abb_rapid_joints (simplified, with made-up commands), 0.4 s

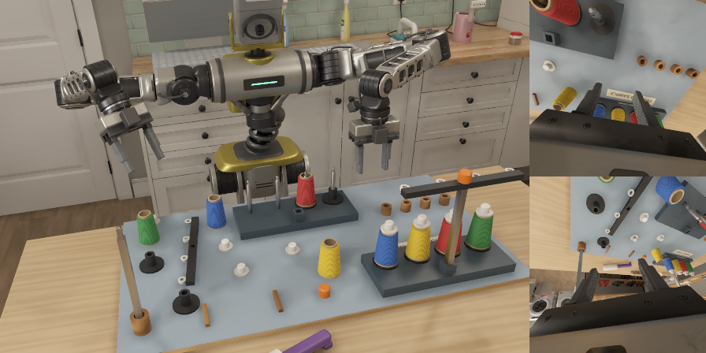R joints -10 92 34 115 107 -77 -7, 408 -341 1158, 46 32 -83, -58 81 0, 70. L joints 116 48 -109 110 -77 84 -122, 427 199 1068, 7 0 -100, 0 100 0, 56. Torso joints 450. Base. Camera 1401 -265 1652, -85 17 -50, 22 98 -4
T_ROB_R: MoveAbsJ [-9.7,92.2,34.4,115.3,107.1,-77.5,-6.6], v10, fine, tool0;
T_ROB_R: g_MoveTo 70.0;
T_ROB_L: MoveAbsJ [116.1,48.5,-108.5,109.6,-76.8,83.7,-121.9], v10, fine, tool0;
T_ROB_L: g_MoveTo 55.6;
Set_torso [449.8];
Set_base [0.0,0.0,0.0];

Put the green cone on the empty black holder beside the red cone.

T_ROB_R: MoveAbsJ [-15.6,75.2,37.7,117.0,100.5,-90.8,-27.7], v300, fine, tool0;
T_ROB_L: MoveAbsJ [115.2,52.2,-108.8,99.9,-78.8,85.2,-134.6], v200, fine, tool0;
